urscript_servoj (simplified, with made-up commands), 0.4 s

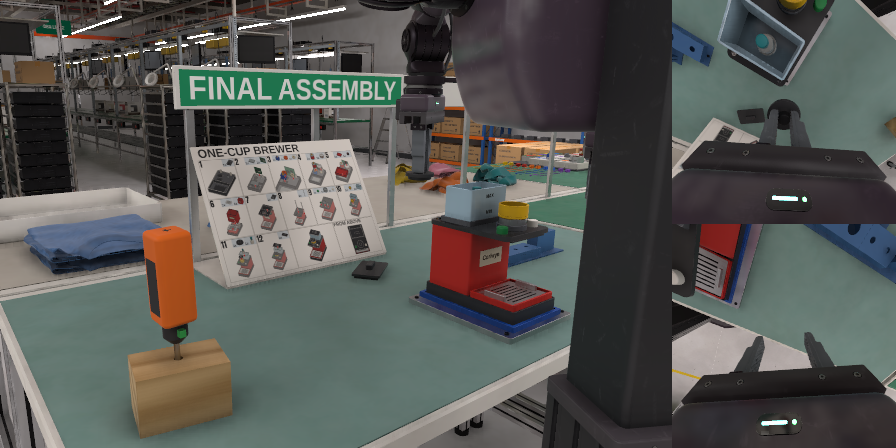R joints 116 56 -130 121 -67 3 -88, 397 -249 196, 0 0 -100, 86 -51 0, 58. L joints 114 27 -113 115 -71 14 -128, 408 79 254, 0 0 -100, -82 57 0, 16. Torso joints 841. Base. Camera -522 366 374, 96 -14 -23, -14 -99 1
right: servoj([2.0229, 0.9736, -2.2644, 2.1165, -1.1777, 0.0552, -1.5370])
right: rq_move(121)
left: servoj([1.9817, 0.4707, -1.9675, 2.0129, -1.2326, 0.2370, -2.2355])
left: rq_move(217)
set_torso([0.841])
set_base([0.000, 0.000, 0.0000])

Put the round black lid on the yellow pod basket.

right: servoj([2.0228, 0.9736, -2.2644, 2.1157, -1.1773, 0.0554, -1.5379])
left: servoj([1.9892, 0.2122, -1.8342, 2.0325, -1.2360, 0.2878, -2.2257])
left: rq_move(236)
